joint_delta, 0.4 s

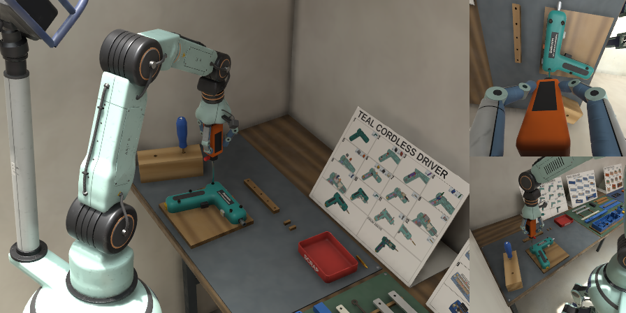R joints -8 9 107 0 55 -130, 427 61 189, 2 2 -100, -74 68 0, 43, tips 0 -29 146, 25 14 146, -27 15 146. Torso joints 256. Base. Camera -714 -932 1263, 63 50 -59, 63 -78 0

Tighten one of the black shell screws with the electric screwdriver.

R500503502500497501485t500528486i468480480m531478480 B500500500
